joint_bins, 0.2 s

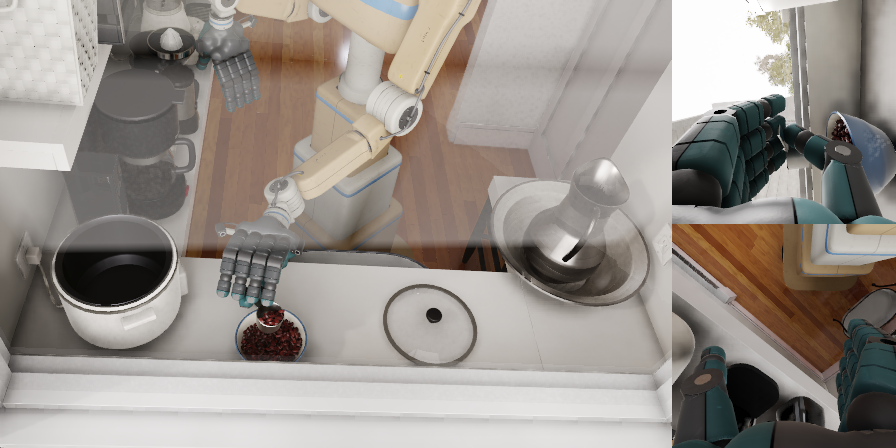R joints -10 -4 124 -5 -115 -96, 305 -242 42, 0 0 -100, 0 100 0, 156, tips 0 -96 181, 43 93 184, 14 93 184, -14 93 184, -43 93 184. L joints 25 6 53 -104 -40 110, 739 404 153, 83 55 5, 0 10 -100, 0, tips 0 11 177, 43 -8 183, 14 -9 183, -14 -9 183, -43 -8 183. Torso joints 734. Camera 1168 918 1166, -51 -40 -76, -72 69 12

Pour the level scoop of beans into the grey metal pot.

128 128 128 128 128 128 255 128 128 128 128 128 128 128 128 128 128 128 128 128 128 128 126 126 129 119 125 132 0 128 128 128 128 128 128 128 128 128 128 128 128 128 128 128 128
